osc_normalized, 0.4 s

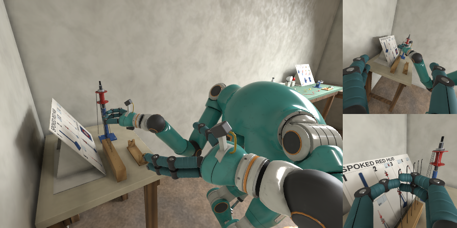R 663 -162 247, 85 -52 0, -52 -85 2, 0, tips 0 -8 130, 12 6 130, -12 5 131. L 450 239 329, 51 -85 -11, -82 -52 21, 126, tips 0 75 145, 12 -74 147, -12 -74 147. Base. Camera 534 548 525, -20 -91 -37, -98 21 2

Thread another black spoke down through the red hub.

[-0.003, 0.001, 0.009, 0.000, 0.000, 0.000, 1.00, 0.000, 0.005, -0.017, 0.000, -0.005, -0.010, 0.000, -0.010, -0.011, 0.000, 0.000, 0.000, 0.000, 0.000, 0.000, -1.00, 0.000, 0.000, 0.000, 0.000, 0.000, 0.000, 0.000, 0.000, 0.000, 0.000, 0.000, 0.000]
